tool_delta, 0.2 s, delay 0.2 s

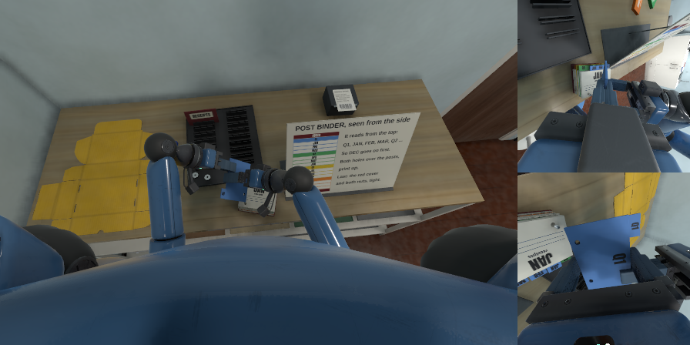R -62 691 280, -73 64 26, -68 -73 -11, 89. L -87 659 312, 68 73 12, 73 -63 -26, 3. Base. Head 0 66. Camera 855, 0 91 41, 100 0 0

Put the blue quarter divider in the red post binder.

R500500500500500500490 L500500499500500500517 B500500500
